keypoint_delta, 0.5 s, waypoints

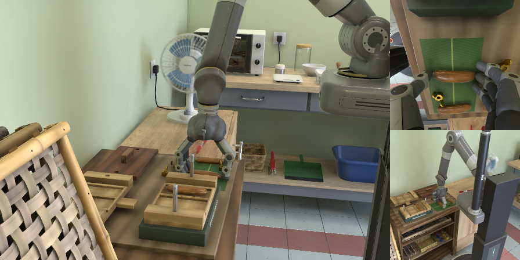R 43 510 1245, -2 100 0, -97 -2 25, 102, tips 0 -65 176, 30 56 178, 0 60 178, -30 56 178. Base. Camera 545, 1 30 96, 100 -3 0

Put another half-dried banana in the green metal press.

R502502499478499508519499495t500519500i500489499m500486500r500488499 B500500500
